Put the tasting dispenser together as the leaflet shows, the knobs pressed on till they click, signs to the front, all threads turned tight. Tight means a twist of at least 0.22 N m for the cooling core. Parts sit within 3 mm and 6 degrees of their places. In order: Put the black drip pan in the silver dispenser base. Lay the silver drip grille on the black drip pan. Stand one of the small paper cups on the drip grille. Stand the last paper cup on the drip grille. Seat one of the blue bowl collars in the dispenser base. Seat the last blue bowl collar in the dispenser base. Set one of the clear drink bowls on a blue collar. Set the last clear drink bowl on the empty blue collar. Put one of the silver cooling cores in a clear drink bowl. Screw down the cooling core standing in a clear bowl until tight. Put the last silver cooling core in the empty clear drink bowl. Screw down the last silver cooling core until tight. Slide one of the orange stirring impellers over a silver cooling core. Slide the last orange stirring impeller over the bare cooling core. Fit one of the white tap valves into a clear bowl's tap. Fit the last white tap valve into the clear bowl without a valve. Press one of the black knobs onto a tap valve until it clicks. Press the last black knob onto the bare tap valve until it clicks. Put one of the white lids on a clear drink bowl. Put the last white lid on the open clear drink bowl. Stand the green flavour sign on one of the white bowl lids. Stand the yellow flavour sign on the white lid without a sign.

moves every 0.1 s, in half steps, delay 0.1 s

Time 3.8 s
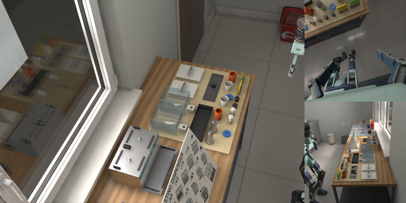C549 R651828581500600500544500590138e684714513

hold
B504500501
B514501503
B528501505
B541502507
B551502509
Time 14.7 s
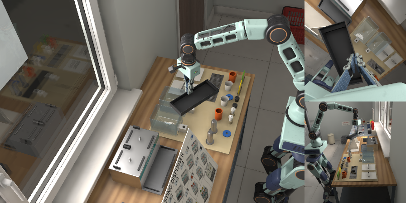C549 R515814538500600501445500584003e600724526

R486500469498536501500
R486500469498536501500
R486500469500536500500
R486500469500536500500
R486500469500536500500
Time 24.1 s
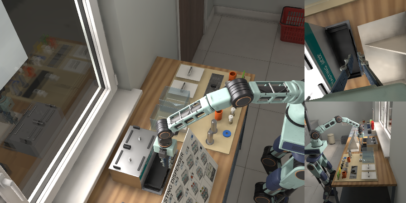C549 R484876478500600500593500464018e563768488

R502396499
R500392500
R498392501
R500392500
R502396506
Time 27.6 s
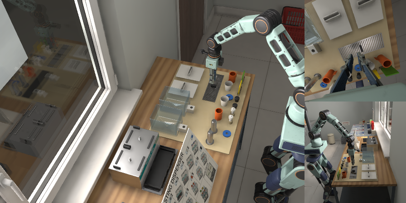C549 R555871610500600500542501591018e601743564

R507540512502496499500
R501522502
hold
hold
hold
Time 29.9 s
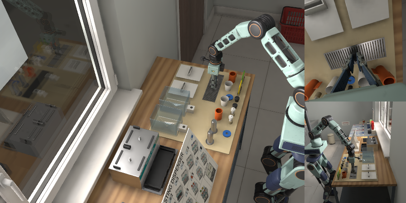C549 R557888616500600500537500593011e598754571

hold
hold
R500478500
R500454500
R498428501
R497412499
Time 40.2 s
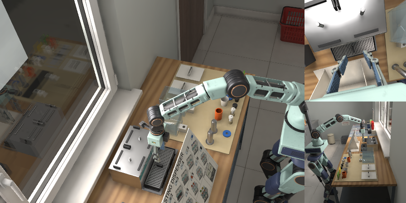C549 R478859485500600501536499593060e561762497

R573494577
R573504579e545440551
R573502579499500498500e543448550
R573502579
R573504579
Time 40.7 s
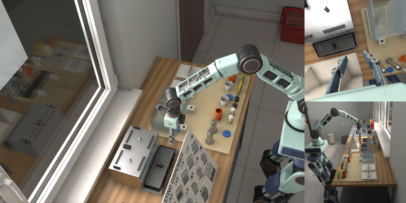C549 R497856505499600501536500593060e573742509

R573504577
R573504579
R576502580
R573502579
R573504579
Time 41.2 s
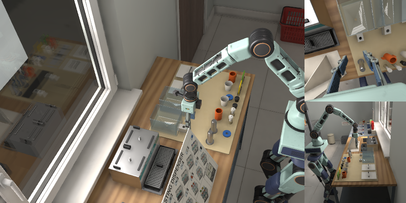C549 R518857527499600501536500593060e586732519

R573504579
R573504577
R573504579
R571502578500500500500
R574504581
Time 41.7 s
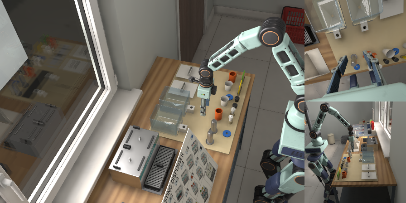C549 R538858549500600501536500593060e597726527

R574504581
R573504577
R572504575
R572510575
R559534563
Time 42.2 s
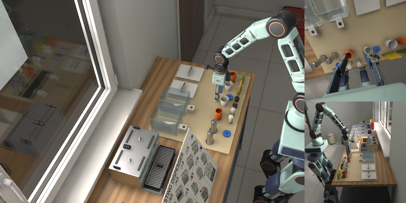C549 R559860571499600500536500593060e607724536

R543558545
R523558526
R507544508
R500524500
hold
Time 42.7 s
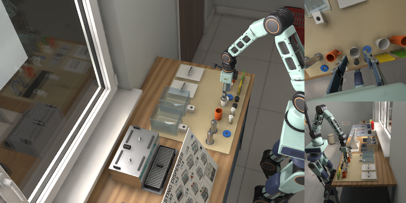C549 R569872581500600500536500593060e606730546

hold
hold
hold
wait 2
R498516501
R497530503497500499500
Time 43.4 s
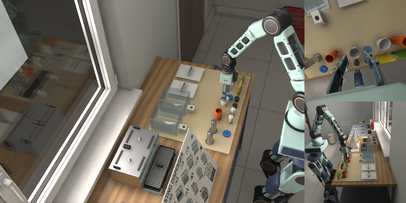C549 R569872581500600501536500593060e605731546

R499538503
R498534501
R499528498
R500518500
R502510499
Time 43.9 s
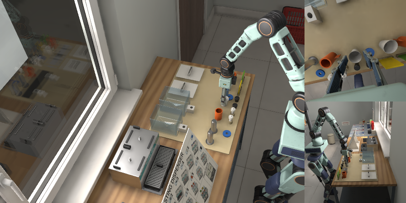C549 R568881581500600499536500593060e601736551

hold
R500500500
hold
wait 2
R500500500500500500480
hold
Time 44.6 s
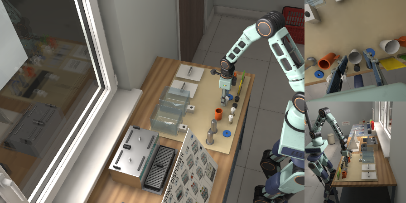C549 R568882581500600500536500593060e601737552

hold
hold
R500500500500500500496
hold
hold
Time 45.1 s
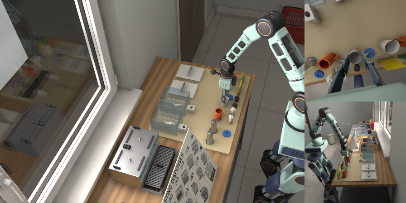C549 R568882581500600500536500593041e601737552

R500500500500500500496
R500500500500500500490
R500500500500500500510
hold
hold
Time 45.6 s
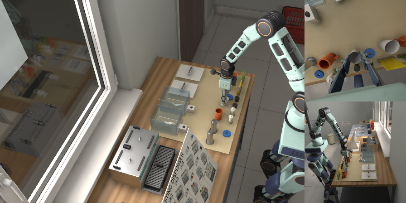C549 R568882581500600500536500593036e601737551

hold
R500500500500500500490
hold
hold
hold
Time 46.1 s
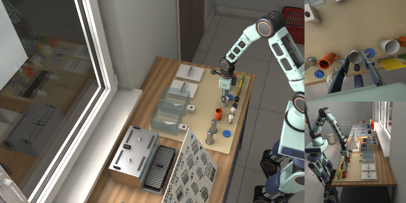C549 R568882581500600500536500593041e601737552

hold
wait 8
R500484500
R500470500
R500476500
hold
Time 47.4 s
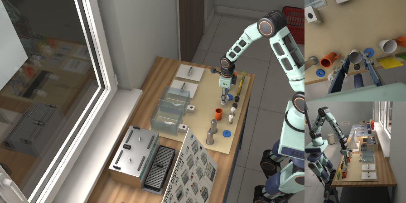C549 R568879581500600500536500593040e602735550

hold
hold
hold
R500478500
R500454500
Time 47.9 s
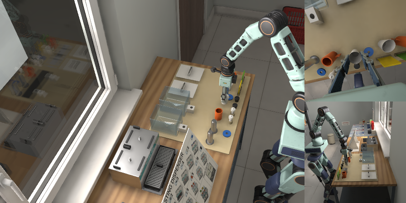C549 R568878581500600499536500593040e603734550

R500428500
R500410500
R500398500
R499396498
R498394501
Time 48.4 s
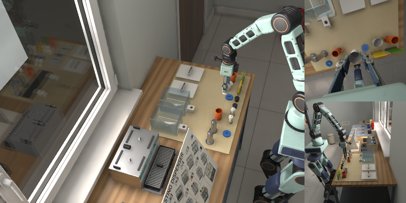C549 R568855581500600500536500593040e612724540

R497394499
R491398493
R479404480
R459426460
R441450441
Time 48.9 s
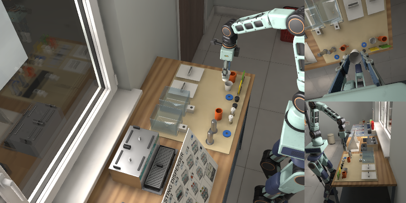C549 R565827578500600500536500593040e622716527

R428474431
R424490426
R426498426
R426498426
R426496424
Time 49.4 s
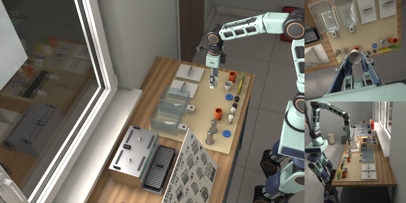C549 R546822559501600500536500593040e617716522

R424496424
R426498426
R430498430e461518500
R444498442e468516501
R458498458501500502500
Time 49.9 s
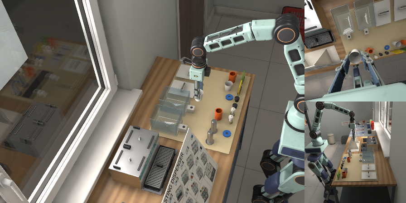C549 R526821539501600500536500593040e606720521

R478498476
R493500494
hold
hold
hold
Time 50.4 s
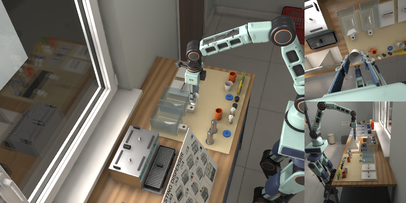C549 R522820535500600500536500593040e603721520

B500504500
B500512500
B500520500
B500526500
B500529500
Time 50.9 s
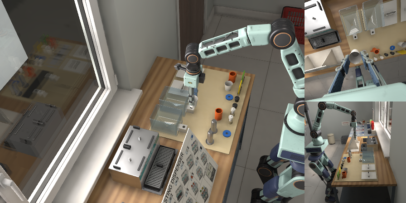C549 R519820529500600500536500593040e601721516

B501530500
B501529500
R500500500 B500525500
B500518500
B500510500
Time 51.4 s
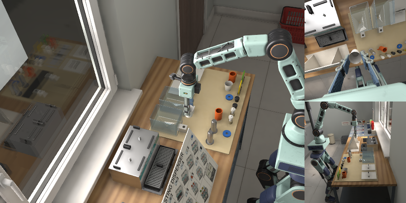C549 R514820514500600500536500593040e595721502

hold
hold
hold
hold
hold
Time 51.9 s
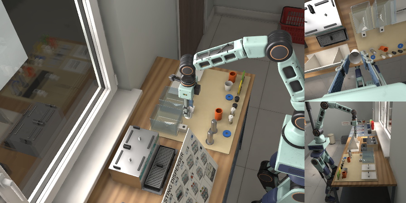C549 R513820514500600500536500593040e595721499

hold
hold
R479498478
R455498455
R438498438
R430498430
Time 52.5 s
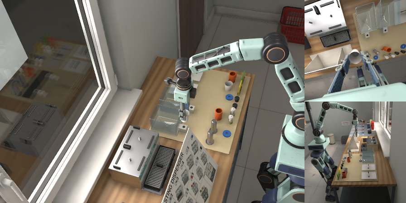C549 R507820507500600500536500593040e591723499

R423496422
R420496421
R424498424
R424498424
R423498423
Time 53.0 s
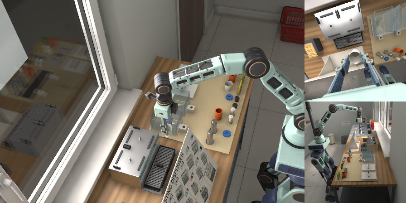C549 R486819486501600500536500593040e574734493

R424504426
R431528432
R442556443
R462582463
R481600484
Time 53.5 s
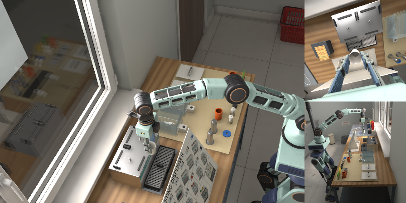C549 R468827468501600500536500593040e555755481

R495606498
R499606503
R501606502
R500604500
R500600500
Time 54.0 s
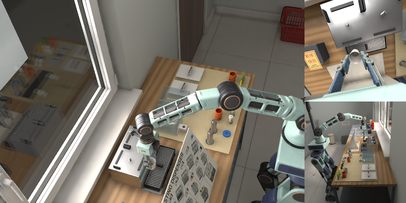C549 R467856467501600500536500593040e551764480

R500586500
R500560500
R500538500
R500518500
R501506502
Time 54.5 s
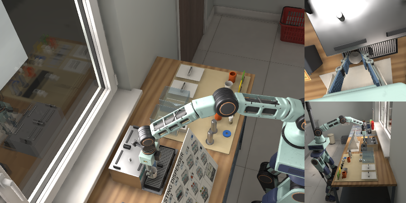C549 R466874467500600500536500593040e547773480

hold
hold
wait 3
R502506499
R502512499
R502514499
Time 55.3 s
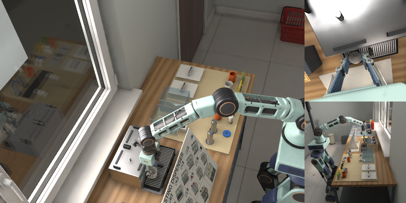C549 R467875467500600500536500593040e547773480

R500512500
hold
hold
hold
R500502500500500500517
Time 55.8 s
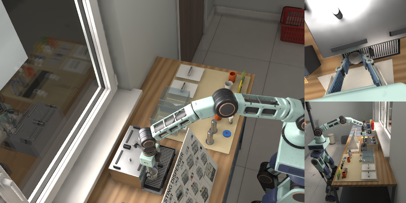C549 R467877467500600500536500593040e547775480

hold
hold
hold
hold
hold
R500482500e503492507
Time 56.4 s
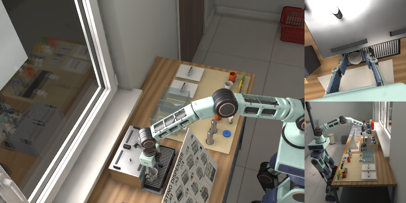C549 R467877467500600500536500593057e547775480

R500464500
R500452500500500500503
R500446500
R505428507
R513418517500502500500
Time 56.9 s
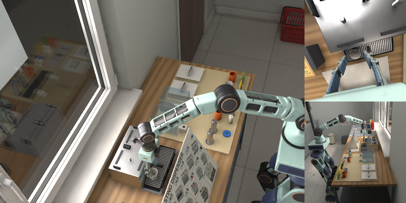C549 R467866467500600500536500593060e549770481

R534438545500508500500
R555472571499512498500
R565494584499512498500
R567502586499514498500
R567506586499514498500
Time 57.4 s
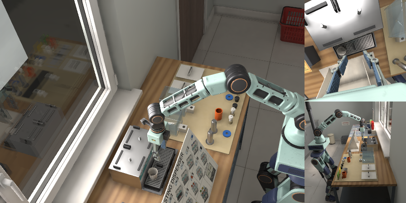C549 R480855484499600500544500590060e558751490

R565506586500514500500
R565508586502514499500
R568508587501514497500e538470543
R567506586499512498500
R567506586499512498500
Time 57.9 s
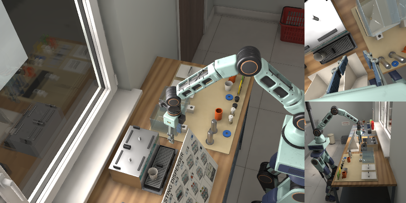C549 R498857508499600500556500583060e570740501

R567506584499514498500
R566508588501514497500
R566506588502514499500
R567506586500514500500
R568506587500514500500
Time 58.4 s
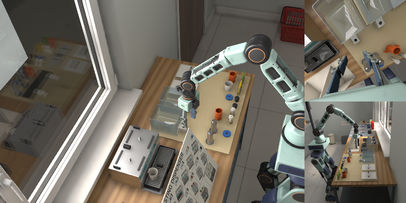C549 R517859531499600500566500575060e581734511

R565508586499514498500
R568508587499514498500
R568508587502514499500
R568506587502514499500
R565506586500512500500
